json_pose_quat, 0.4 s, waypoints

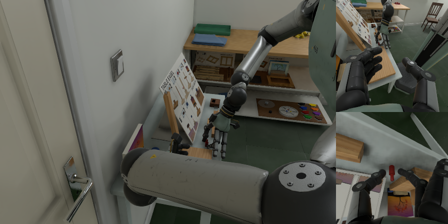R 399 -178 23, 41 22 -88, -48 88 0, 27, tips 0 -23 145, 23 100 132, 0 21 146, -23 101 131. L 437 152 225, -39 -84 -37, -91 41 1, 46, tips 0 33 145, 23 -31 147, 0 -31 147, -23 -31 147. Base. Camera 409 691 727, 16 -83 -54, -98 -19 0
{"right": {"position": [0.399, -0.178, 0.023], "rotation": [0.233, -0.240, 0.941, 0.058], "gripper": 0.027, "thumb": [0.000, -0.023, 0.145], "index": [0.023, 0.100, 0.132], "middle": [0.000, 0.021, 0.146], "ring": [-0.023, 0.101, 0.131]}, "left": {"position": [0.437, 0.152, 0.225], "rotation": [0.476, 0.451, -0.693, 0.300], "gripper": 0.046, "thumb": [0.000, 0.033, 0.145], "index": [0.023, -0.031, 0.147], "middle": [0.000, -0.031, 0.147], "ring": [-0.023, -0.031, 0.147]}, "base": [0.000, 0.000, 0.000]}

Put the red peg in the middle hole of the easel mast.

{"right": {"gripper": 0.016, "thumb": [0.000, -0.018, 0.145], "index": [0.023, 0.103, 0.128], "middle": [0.000, 0.016, 0.146], "ring": [-0.023, 0.102, 0.129]}, "left": {"rotation": [0.477, 0.451, -0.693, 0.300], "ring": [-0.023, -0.032, 0.147]}}
